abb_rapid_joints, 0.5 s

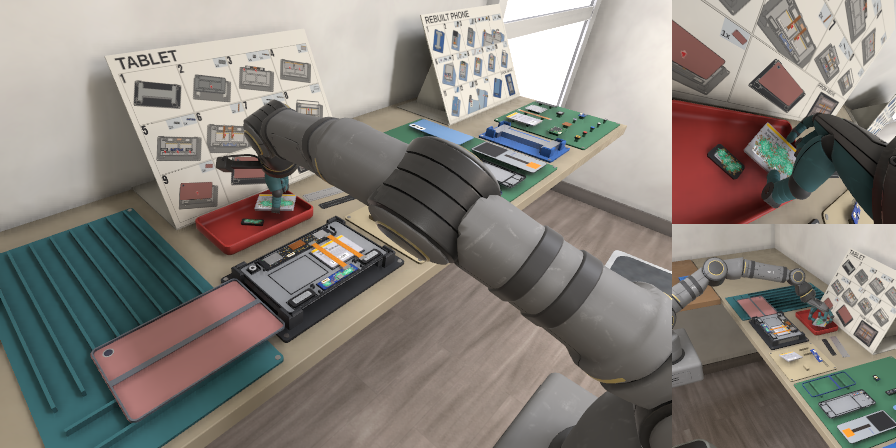R joints -23 62 -47 55 16 46 43, 679 -50 878, 0 0 -100, 70 -71 0, 29, tips 13 12 92, 13 69 92, 6 37 53. Torso joints 492. Base. Camera 127 355 1303, 58 -58 -57, -69 -72 4
MoveAbsJ [-23.2,62.4,-46.6,55.2,16.3,46.5,43.4], vmax, fine, tool0;
g_MoveTo 28.8;
Set_thumb [12.9,12.0,91.9];
Set_index [13.3,69.3,92.2];
Set_middle [5.7,37.4,52.9];
Set_torso [492.1];
Set_base [0.0,0.0,0.0];

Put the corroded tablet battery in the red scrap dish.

MoveAbsJ [-23.1,64.4,-46.0,56.1,16.5,43.8,44.2], vmax, fine, tool0;
g_MoveTo 14.1;
Set_thumb [12.5,24.8,87.9];
Set_index [15.3,53.8,87.2];
Set_middle [5.7,37.4,53.2];
Set_base [0.0,-0.1,0.0];
